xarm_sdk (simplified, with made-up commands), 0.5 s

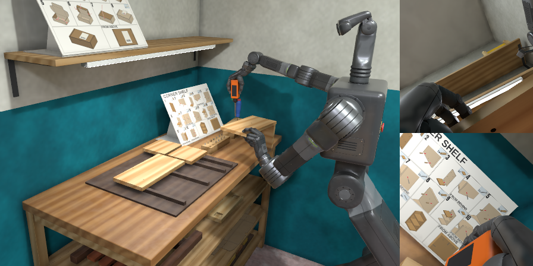R 659 -487 262, -1 0 -100, 100 1 -1, 36, tips 10 20 123, 21 70 126, 5 72 126, -13 70 121, -28 67 109. L 456 -169 146, 95 -22 20, 20 -3 -98, 11, tips 12 -34 123, 23 -61 124, 0 -59 125, -10 -43 56, -22 -42 51. Base. Camera -77 1287 689, 45 -83 -34, -88 -48 3
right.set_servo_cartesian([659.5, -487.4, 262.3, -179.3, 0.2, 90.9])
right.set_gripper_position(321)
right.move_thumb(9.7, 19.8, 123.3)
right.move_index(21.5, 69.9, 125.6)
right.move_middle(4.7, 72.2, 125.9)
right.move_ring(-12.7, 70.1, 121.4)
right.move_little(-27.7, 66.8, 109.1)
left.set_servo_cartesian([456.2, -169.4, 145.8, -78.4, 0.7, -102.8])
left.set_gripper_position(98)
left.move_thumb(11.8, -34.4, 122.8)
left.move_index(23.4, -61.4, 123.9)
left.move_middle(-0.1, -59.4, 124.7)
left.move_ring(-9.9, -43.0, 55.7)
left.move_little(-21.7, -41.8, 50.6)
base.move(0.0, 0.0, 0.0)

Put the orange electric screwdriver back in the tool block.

right.set_servo_cartesian([661.3, -489.2, 241.2, -179.8, 0.4, 90.8])
right.set_gripper_position(188)
right.move_thumb(10.4, 44.8, 117.3)
right.move_index(20.2, 55.1, 121.3)
right.move_middle(3.8, 61.7, 122.5)
right.move_ring(-12.2, 66.0, 120.5)
right.move_little(-27.6, 67.1, 109.0)
left.set_servo_cartesian([455.6, -169.2, 146.7, -78.2, 0.3, -102.8])
left.set_gripper_position(3)
left.move_thumb(18.8, -58.5, 112.8)
left.move_index(23.3, -60.2, 123.5)
left.move_middle(4.9, -42.0, 116.0)
left.move_ring(-10.1, -43.2, 55.6)
left.move_little(-21.4, -41.8, 50.5)
base.move(0.0, -0.1, 0.0)
